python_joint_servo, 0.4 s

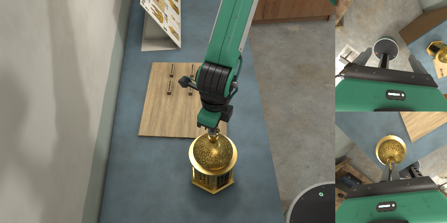R joints -16 125 -10 119 -69 52 -88, 435 -485 286, 0 -1 -100, -93 -36 1, 6. L joints 107 16 -94 102 -74 88 -95, 501 -27 400, 0 0 -100, 0 -100 0, 110. Torso joints 805. Base. Camera 788 -156 1026, -33 -50 -80, -75 65 -10
right.servo_j([-0.273, 2.190, -0.171, 2.074, -1.201, 0.907, -1.529])
right.gripper.move(0.006)
left.servo_j([1.871, 0.281, -1.636, 1.776, -1.288, 1.532, -1.661])
left.gripper.move(0.110)
torso.move(0.805)
base.move(0.000, 0.000, 0.000)

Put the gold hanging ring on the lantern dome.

right.servo_j([-0.263, 2.191, -0.173, 2.078, -1.197, 0.912, -1.530])
right.gripper.move(0.000)
left.servo_j([1.871, 0.282, -1.635, 1.778, -1.287, 1.532, -1.660])
